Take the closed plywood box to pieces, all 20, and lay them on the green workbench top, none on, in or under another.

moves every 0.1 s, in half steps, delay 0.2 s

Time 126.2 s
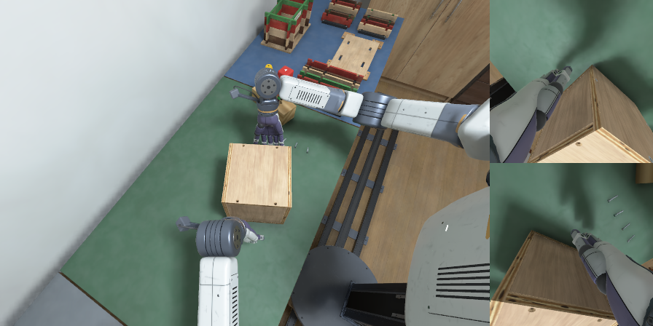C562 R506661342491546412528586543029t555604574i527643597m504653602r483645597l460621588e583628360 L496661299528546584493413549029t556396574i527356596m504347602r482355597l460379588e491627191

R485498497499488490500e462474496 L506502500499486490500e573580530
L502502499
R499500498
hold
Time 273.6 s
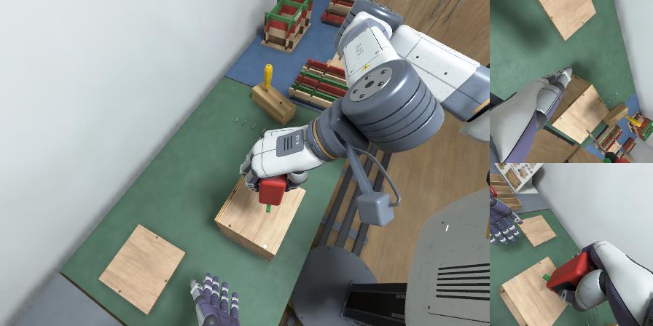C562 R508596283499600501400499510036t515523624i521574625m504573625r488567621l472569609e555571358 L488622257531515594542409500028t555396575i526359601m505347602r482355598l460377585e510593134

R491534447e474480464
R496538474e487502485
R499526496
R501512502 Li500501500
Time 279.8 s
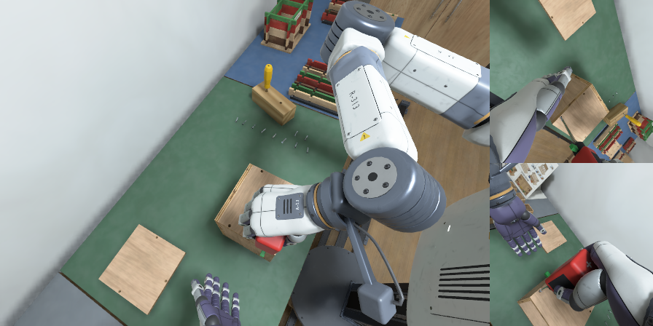C562 R508605269498600500401498510034t526524624i520575625m504570624r488567621l472569609e547569349 L489622257531515594542409500028t555396575i526359601m505347602r482355598l460377585e510592134

hold
R500522503
hold
hold
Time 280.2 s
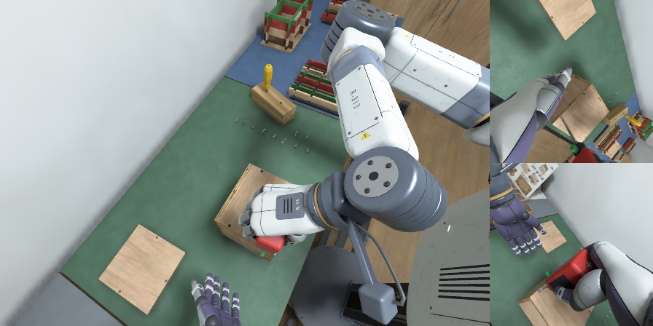C562 R508604269497600500401497510034t525524624i520575625m504570624r488567621l472569609e547569349 L489622257531515594542409500028t555396575i526360601m505347602r482355598l460377585e510592134

hold
Li500501500
Li501497496
hold
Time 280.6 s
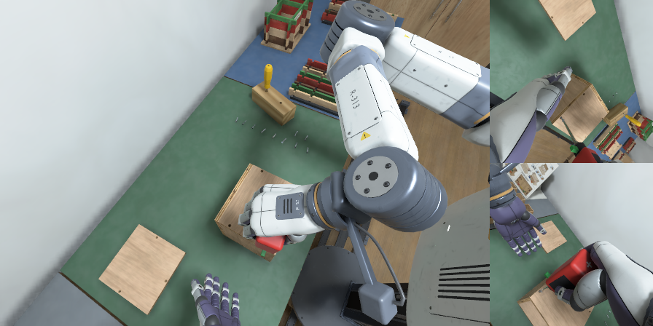C562 R508605269498600500401498510034t524524624i520575625m504571624r488567621l472569609e547569349 L489622257531515594542409500028t555396575i526360601m505347602r482356598l460377585e510592134

hold
hold
R500520503
R500512503 Li500501500
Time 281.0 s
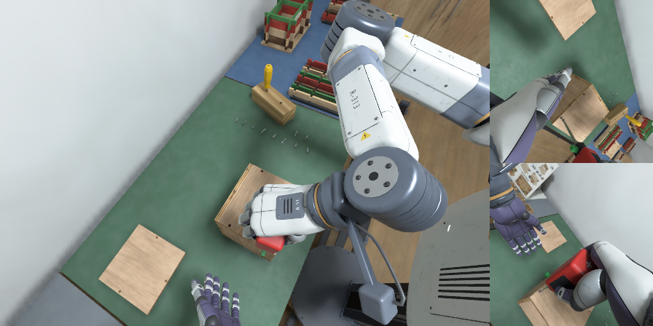C562 R508605269498600500401498510034t524524624i520575625m504571624r488567621l472569609e547569349 L489622257531515594542409500028t555396575i527359600m505347602r482355598l460377585e510592134

R498502504 Li500497496
R497500503
R495498504
R497498500
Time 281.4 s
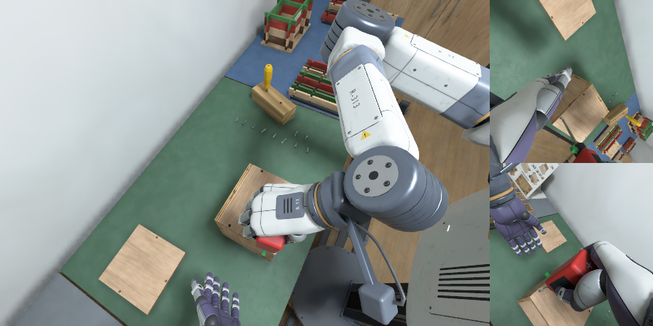C562 R508604270499600501400498510035t522524624i520575625m504572625r488567621l472569609e547568349 L488622257531515594542409500028t555396575i526360602m505347602r482355598l460377585e510592134

R500498497 Li500501500
R505498496t502538484m500487496 Li500497496
R506496498
R504496502
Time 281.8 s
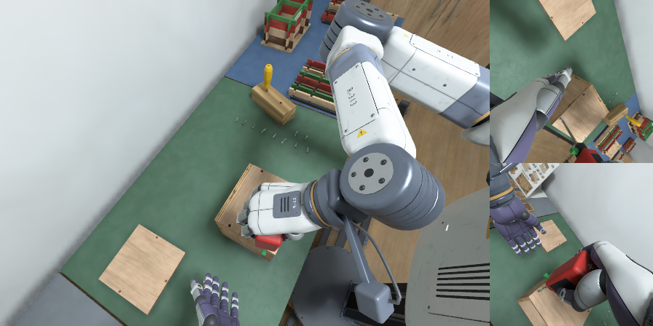C562 R507604270499600501400499510035t519524624i521575625m504573625r488567621l472569609e547568348 L488622257531515594542409500028t555396575i526361602m505347602r482356598l460377585e510592134

R501496504
R500496506 Li500501500
R497496503t504538484 Li501498497
R496494498 Li501497496
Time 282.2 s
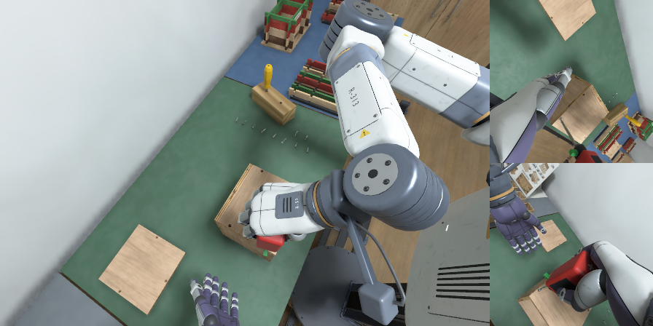C562 R508604270499600501400499510035t520524624i521575625m503573625r488567621l472569609e547568349 L488622257531515594542409500029t555396575i526359600m505347602r482356598l460377585e510592134

R496494495
R500496494
R505496496
R504494499
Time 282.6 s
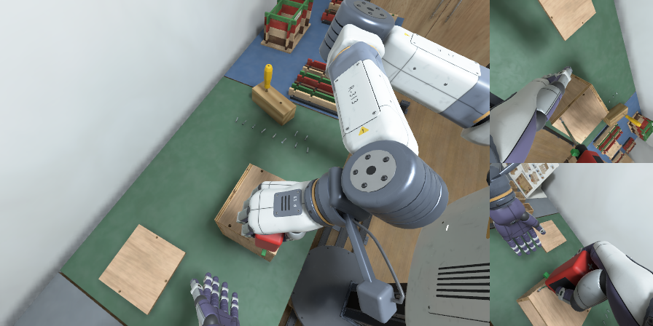C562 R507603270499600501400499510035t522524624i521575625m503572625r488567621l472569609e547568349 L488622257531515594542409500028t555396575i527360601m505347602r482355598l460377585e510592134

R503490503e504488502 Li500497496
R500486503e506480500
R500482503e508470501
R500480500e508468501
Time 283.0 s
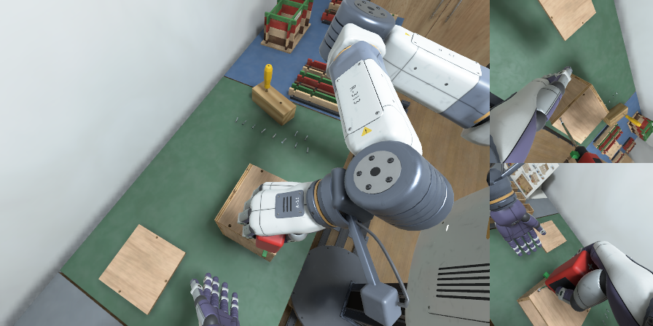C562 R508602270499600501400499510035t522524624i521575625m503572625r488567621l472569609e548566349 L488622257531515594542409500028t555396575i526360601m505347602r482355598l460377585e510592134

R503478500e510466502
R511478506e513474510
R519480516t503538484e517484517
R517486514e513492512
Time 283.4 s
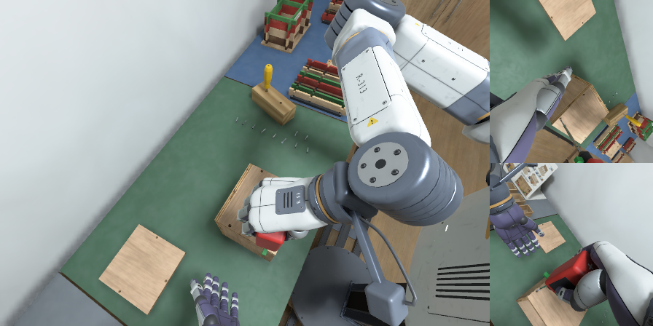C562 R508598270499600501400499510035t522524624i521575625m503572625r488567621l472569609e549560349 L488622257531515594542409500028t555396575i526360601m505347602r482356598l460377585e510592134

hold
hold
hold
hold
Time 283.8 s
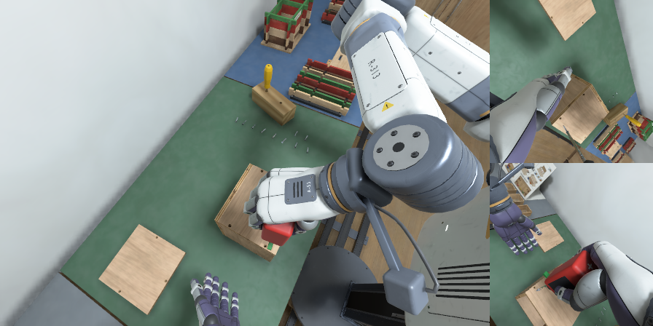C562 R510596272499600501400499510035t524524624i521575625m504571625r488567621l472569609e551559351 L488622258531515594542409500028t555396575i526360601m505347602r482356598l460377585e510593134

hold
R501498526
R500498552
R499496585
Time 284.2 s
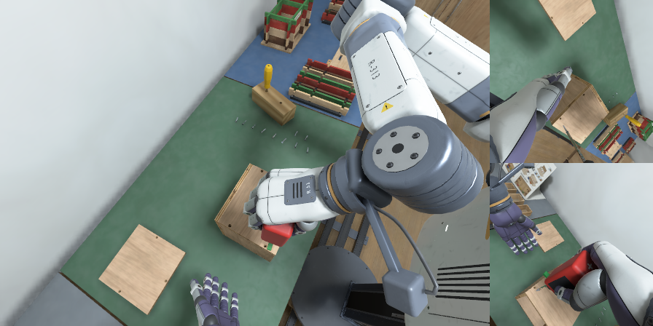C562 R510596272499600501400499510035t524524624i521575625m504571625r488567621l472569609e552559352 L488622257531515594542409500028t555396575i526360601m505347602r482355598l460377585e510592134

R499496603
R498496618
R498496620
R498494618e593524565
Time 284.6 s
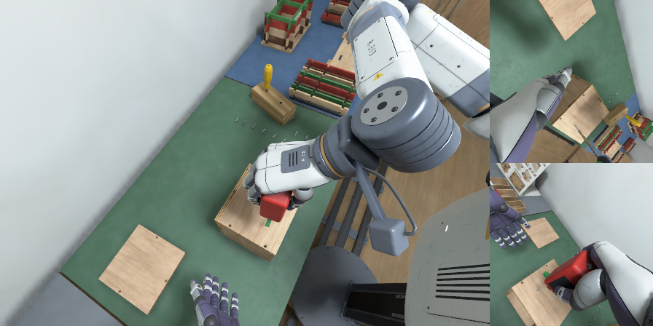C562 R510596288499600501400499510035t524524624i521575625m504571625r488567621l472569609e564564365 L488622257531515594542409500028t555396575i526360601m505347602r482355598l460377585e510592134

R498494618e595524558
R498494620e596520550
R498496620e591522541
R498496620e584524533
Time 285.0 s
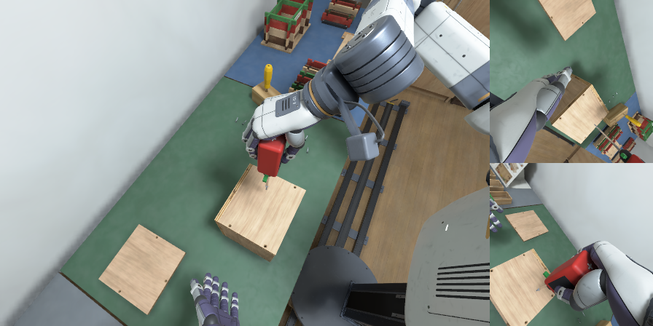C562 R509595311499600501400499509034t524524624i521575625m504571625r488567621l472569609e582569377 L488622257531515594542409500028t555396575i526359601m505347602r482355598l460377585e510592134

R498502618e577522526
R498516618e576522521
R499532612 Li500501500
R499548606t499538484m501488495 Li500497496
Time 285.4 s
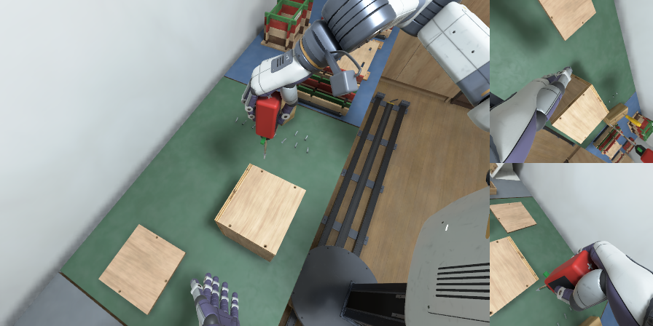C562 R509596334499600501400499509034t524524624i521575625m504571625r488567621l472569609e597573382 L488622257531515594542409500028t555396575i526359601m505347602r482355598l460377585e510593134

R498558602
R497564600
R498564599498500501500
R498562599
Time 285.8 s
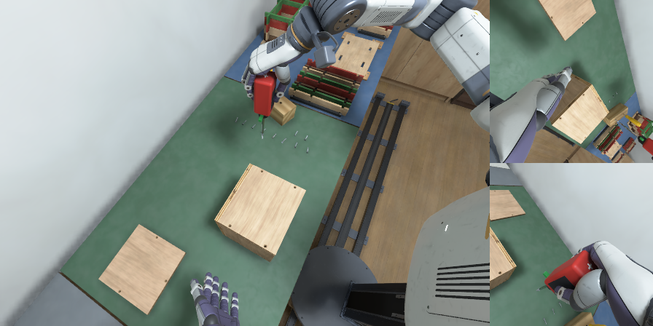C562 R509605354499600501400499509035t524524624i521575625m504571625r488567621l472569609e608580384 L488622257531515594542409500028t555396575i526360601m505347602r482355598l460377585e510593134

R500562601
R500562601 Li500501500
R500562601e516512500 Li501497496
R498562599
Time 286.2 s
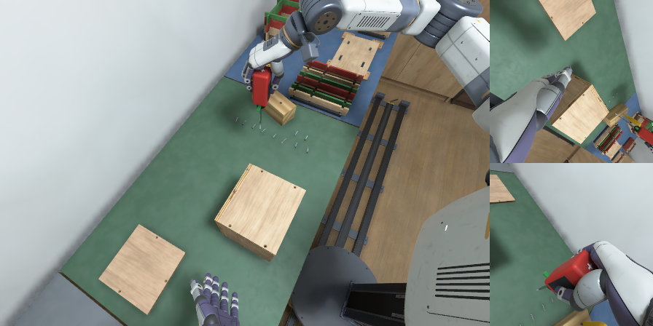C562 R508619376499600500400499509035t524524624i521575625m504571625r488567621l472569609e614585384 L488622257531515594542409500028t555396575i526360601m505347602r482355598l460377585e510593134

R498562599
R498564599
R498562599
R499558593 Li500501500
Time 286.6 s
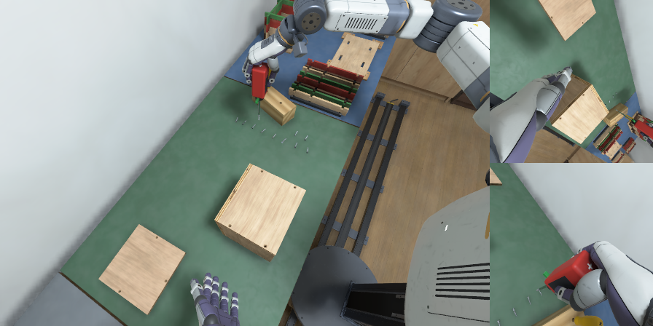C562 R508630393499600500400499509035t524524624i521575625m504571625r488567621l472569609e614588384 L488622257531515594542409500028t555396575i527359600m505347602r482355598l460377585e510593134

R499556585 Li500497496
R499552557
R499544530
R499530508
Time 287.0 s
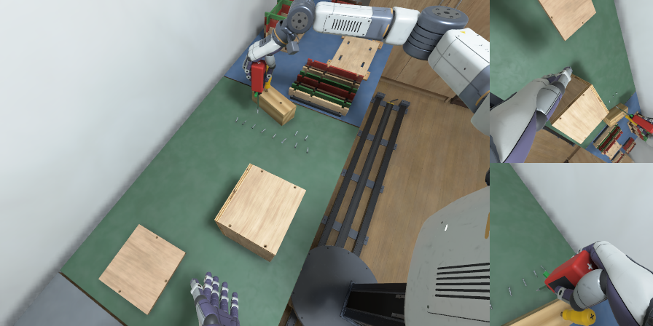C562 R508642410499600499400499509035t524524624i521575625m504571625r488567621l472569609e609593383 L488622258531515594542409501028t555396575i526360602m505347602r482356598l460377585e510593134

R500516500 Li500501500
R497506490 Li500497496
R491500484
R488500476
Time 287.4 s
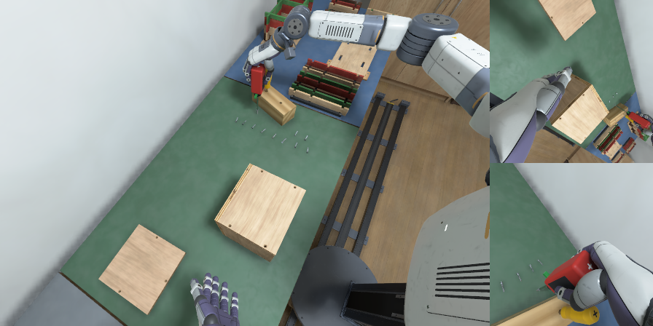C562 R507648412499600500400499509035t524524624i521575625m504571625r488567621l472569609e608594383 L488622257531515594542409500028t555396575i526361602m505347602r482355598l460377585e510593134

R485500473
R484498469 Li500501500
R484496469e493492501 Li501498497
R484492469 Li501497496
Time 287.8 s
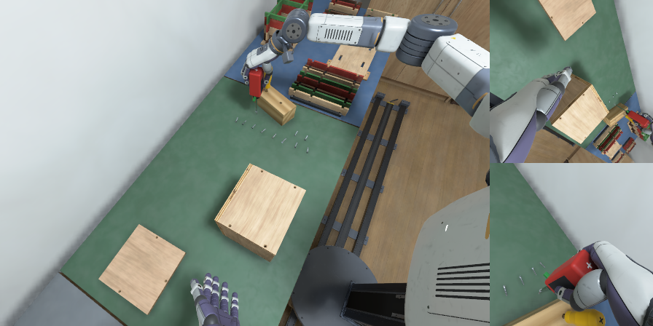C562 R505648408499600500400499509035t524524624i521575625m504571625r488567621l472569609e607595382 L488622257531515594542409500029t555396575i526359600m505347602r482356598l460377585e510593134

R483482467
R480462464
R477442461
R484450472
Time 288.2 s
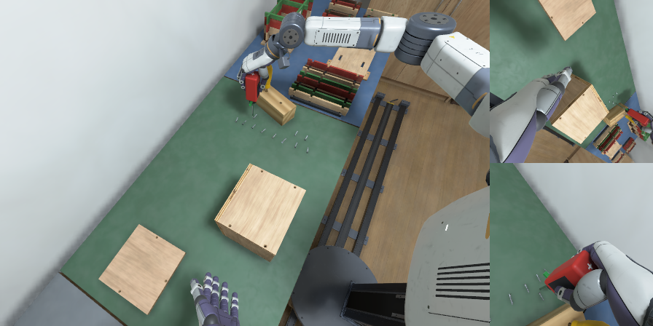C562 R502647402499600500400499509035t524524624i521575625m504571625r488567621l472569609e606593382 L488622257531515594542409500028t555396575i527360601m505347602r482355598l460377585e510593134

Li500497496
R500494497
hold
hold
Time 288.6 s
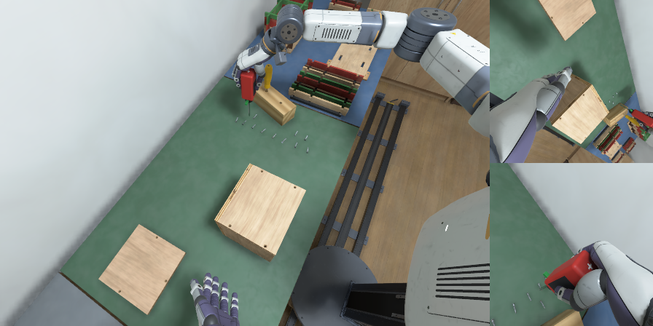C562 R499639398499600500400499510035t524524624i521575625m504571625r488567621l472569609e605591383 L488622257531515594542409500028t555396575i526360601m505347602r482356598l460377585e510593134

R512484505498508501500
R529470512498516501500
R548452522500526500500
R560450527500532500500
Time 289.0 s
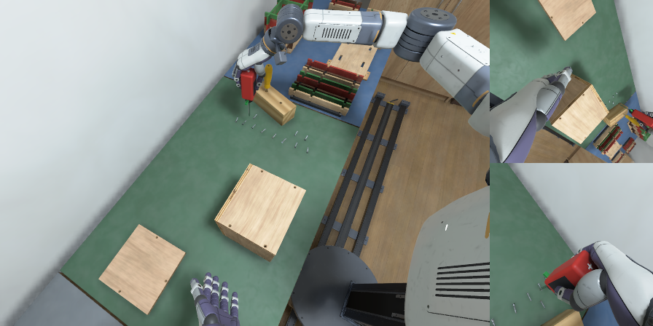C562 R500638398499600499401499512035t524524624i521575625m504571625r488567621l472569609e607590383 L488622258531515594542409500028t555396575i526360601m505347602r482356598l460377585e510593134

R567456532500536500500
R568474533498538501500
R568486533498540501500
R568496533499538498500
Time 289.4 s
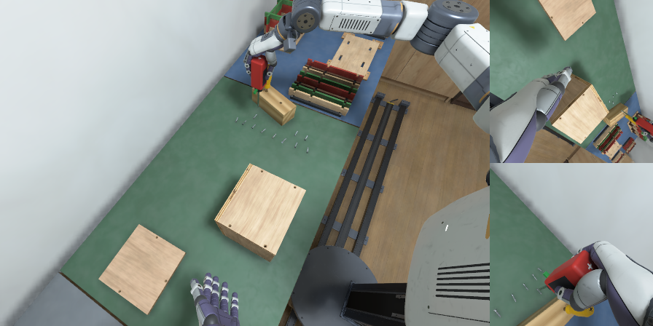C562 R512630404498600500405499533035t524524624i521575625m504571625r488567621l472569609e618587384 L488622257531515594542409500028t555396575i526360601m505347602r482356598l460377585e510592134

R568502533499534498500
R566506530500528500500
R555510527500520500500
R541514520
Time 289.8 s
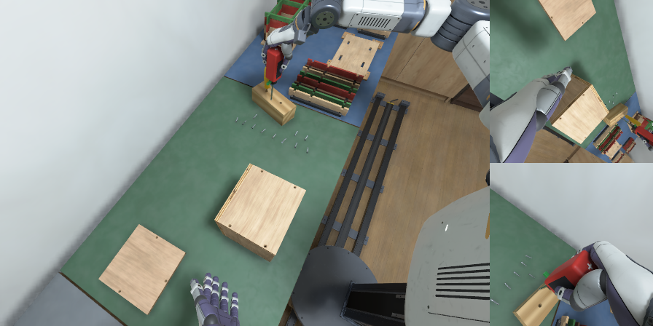C562 R526630411498600499417499556035t524524624i521575625m504571625r488567621l472569609e629585383 L488622257531515594542409500028t555396575i526360601m505347602r482355598l460377585e510592134

R522510510
hold
hold
hold
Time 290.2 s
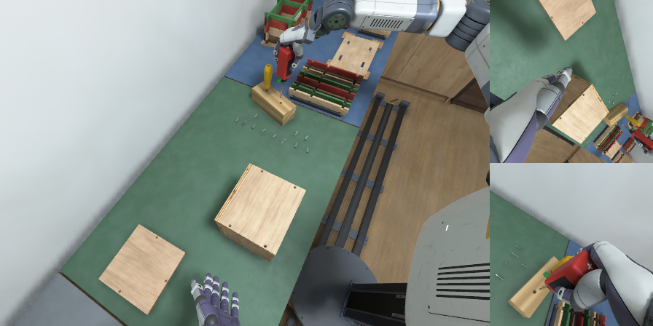C562 R532632414498600500420499560035t524524624i521575625m504571625r488567621l472569609e633585382 L488622258531515594542409500028t555396575i526360601m505347602r482356598l460377585e510592134

hold
R502498499
hold
R500498497
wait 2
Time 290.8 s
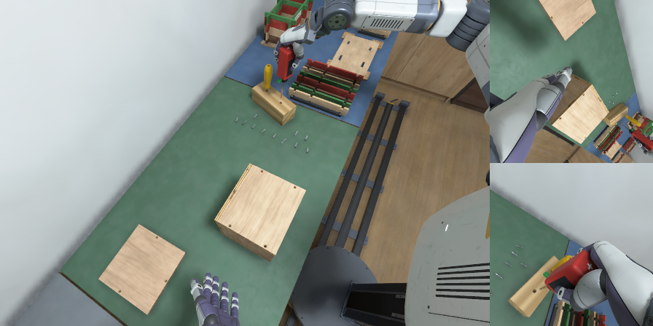C562 R532632413498600500420499559035t524524624i521575625m504571625r488567621l472569609e633585382 L488622258531515594542409500028t555396575i526359601m505347602r482355598l460377585e510593134

Li500501500
Li500497496
R500502497
R501508492
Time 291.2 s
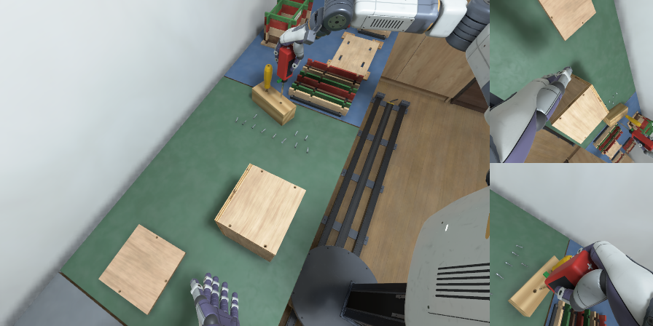C562 R531632413498600500420499559035t524524624i521575625m504571625r488567621l472569609e633585382 L488622257531515594542409500028t555396575i526361603m505347602r482355598l460377585e510593134

R501514486
R501516486
R501518492
R500518497 Li500501500
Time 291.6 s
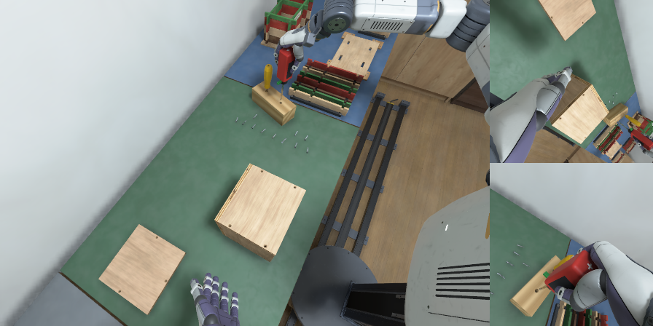C562 R531635411498600500420499559035t524524624i521575625m504571625r488567621l472569609e634585382 L488622257531515594542409500028t555396575i526359601m505347602r482355598l460377585e510593134

R500524500 Li501497496
R500532500e496500501
R502542499
R500550500
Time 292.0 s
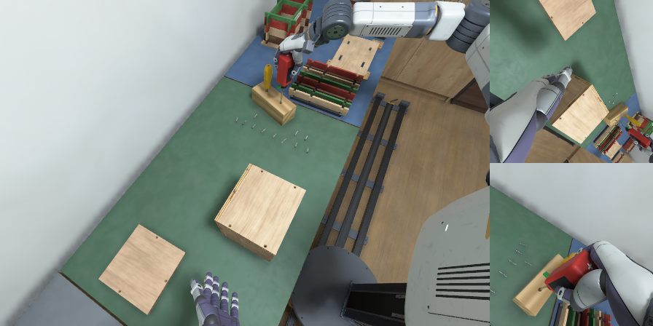C562 R531640411498600500420499559035t524524624i521575625m504571625r488567621l472569609e634586382 L488622257531515594542409500028t555396575i526360601m505347602r482356598l460377585e510592134

R500552500
R500552500 Li500501500
R500536500 Li500497496
R502518499
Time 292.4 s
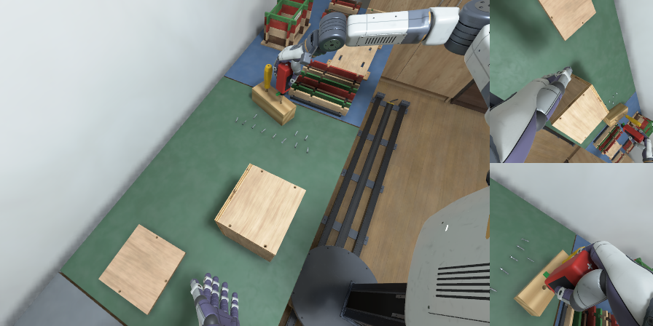C562 R531650411498600500420499559035t524524624i521575625m504571625r488567621l472569609e633588382 L488622257531515594542409500028t555396575i527360601m505347602r482356598l460377585e510592134

R502502499
Rt500538485m501487495
Li500501500
R499500498t499529490i499481496m500490496 Li500497496
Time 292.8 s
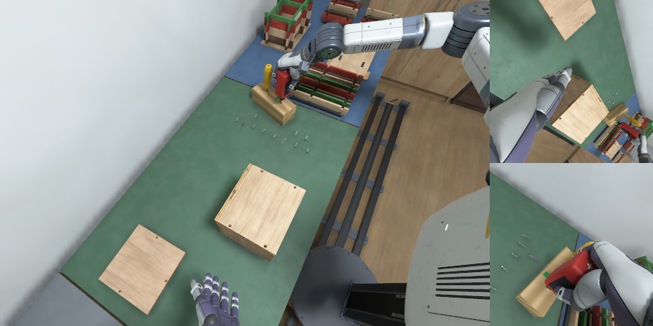C562 R531652411498600500420499559035t524524624i521575625m504571625r488567621l472569609e632589382 L488622257531515594542409500029t555396575i526359600m505347602r482356598l460377585e510592134

Rt499510498i500493499m500496499
Rt500499500i500501500m500501500r500501500l500501500
R502498499t500497500i501503500m500503500r500504500l500504500
Rt500496500i500505500m500505500r500506500l500506500 Li500501500
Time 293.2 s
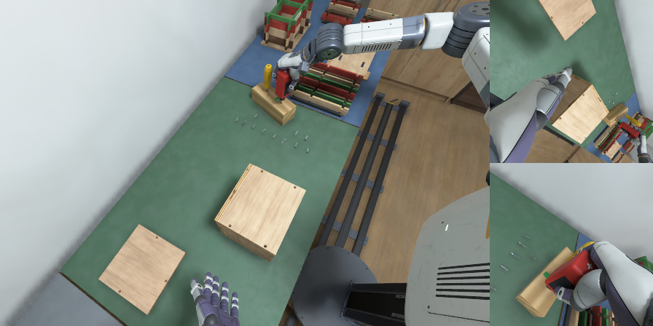C562 R531653411498600500420499559036t524522624i520576625m504571625r488567621l472569609e632589382 L488622257531515594542409500028t555396575i526359601m505347602r482355598l460377585e510592134

Rt496484500i500515500m500516500r500514501l501516500 Li501498497
Rt494486500i500511500m500512500r500514500 Li501497496
Rt493491500i501503500m500507500r500511500
Rt495498500l500503500
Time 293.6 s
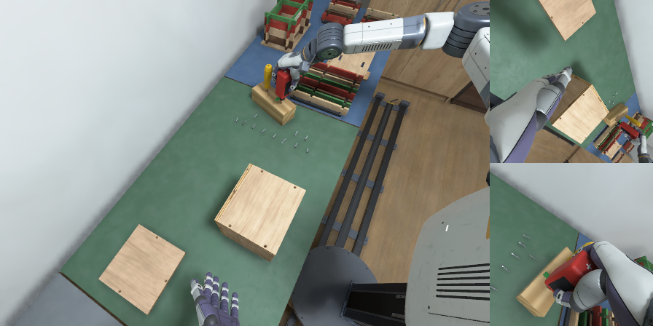C562 R531652411498600500420499559063t521509624i520589626m504585625r488581622l473584610e632589382 L488622257531515594542409500028t555396575i526360602m505347602r482355598l460377585e510592134

Rt497501500l499502500
Rr500501500
Rl500501500 Li500497496
hold
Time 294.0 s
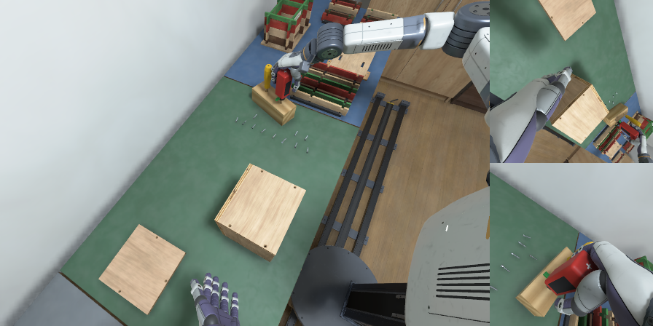C562 R531652411498600500420499559064t516508624i521586626m504586625r488586622l473589609e632589382 L488622257531515594542409500028t555396575i526360601m505347602r482355598l460377585e510592134

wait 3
R500496500
R500476500
R500452500
R500428500
R499416498
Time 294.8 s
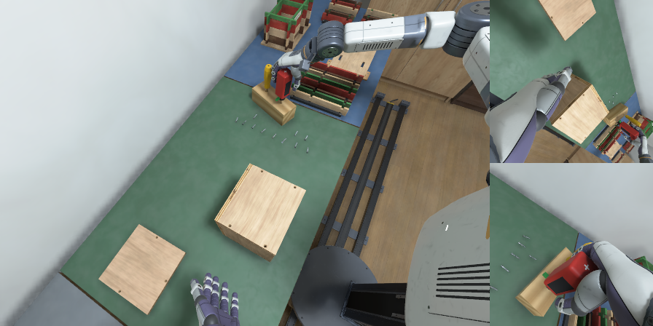C562 R532648411498600500420499559063t516508624i521586626m504586625r488586622l473589609e633588382 L488622257531515594542409500028t555396575i526360601m505347602r482355598l460377585e510592134

R499402493497502500500
R498400483493506501500
R496426461481514503500
R494462441470520502500 L501498502
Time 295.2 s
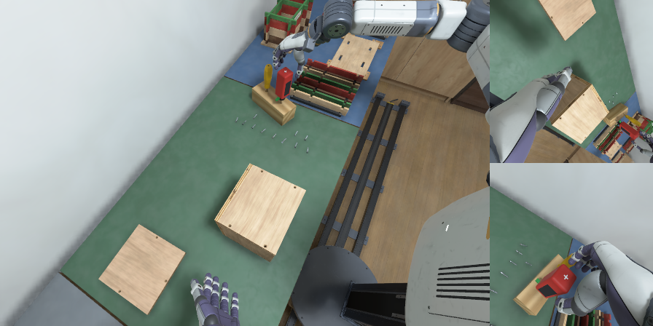C562 R531629409497600497421500561063t516508624i521586626m504586625r488586622l473589609e634585382 L488622257531515594542409500028t555396575i526360601m505347602r482355598l460377585e510592134

R493492427464522502500e494492502 L509492513
R493498427463524503500 L518486530
R491502426463524503500 L528478547
R494504426463524503500 L533474556
